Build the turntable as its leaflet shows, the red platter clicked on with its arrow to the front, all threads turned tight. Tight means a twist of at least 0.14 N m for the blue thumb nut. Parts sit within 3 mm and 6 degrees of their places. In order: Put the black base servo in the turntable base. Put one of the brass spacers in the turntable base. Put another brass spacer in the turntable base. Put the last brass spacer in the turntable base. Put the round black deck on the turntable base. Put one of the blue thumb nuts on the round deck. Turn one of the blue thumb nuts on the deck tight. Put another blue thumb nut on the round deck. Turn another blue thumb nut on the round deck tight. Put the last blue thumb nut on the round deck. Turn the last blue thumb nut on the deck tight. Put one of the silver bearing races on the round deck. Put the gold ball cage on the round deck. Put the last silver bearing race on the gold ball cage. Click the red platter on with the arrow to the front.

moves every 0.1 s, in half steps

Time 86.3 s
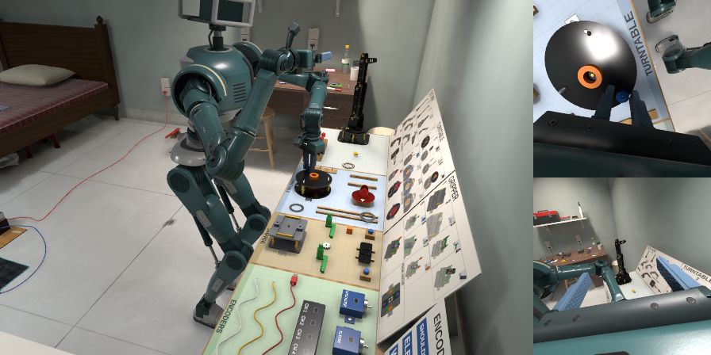C529 R538563560556506583583491445110e476622485 L546679584500600501437500578027e557614657

L500502500499390502500
L502500501500390500500
L500500500502390501500
L500500500502390501500
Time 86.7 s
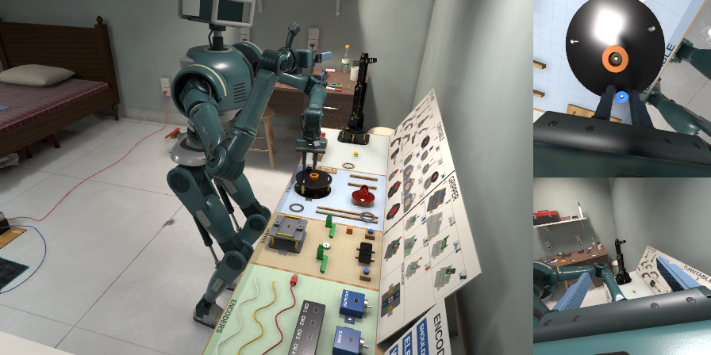C529 R538563560556506583583491445110e476622485 L546679583500600500400500505027e556618658

L500500500500392500500
L500500500500392500500
L501502503500390500500
L502502501500390500500
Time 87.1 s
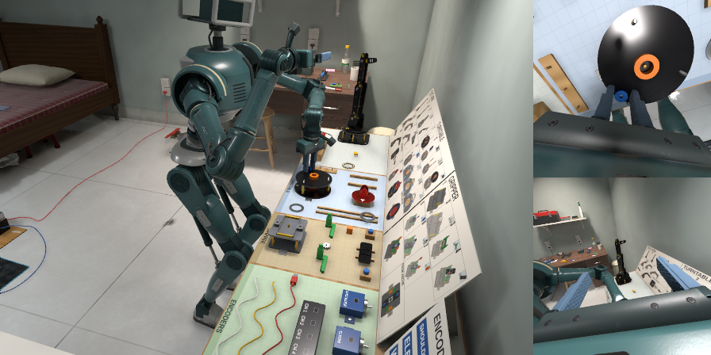C529 R538563560556506583583491445110e476622485 L546679584500600500429500430027e555623659

L500500500502390501500
L500500500502390501500
L500500500501390498500
L499500502500390500500
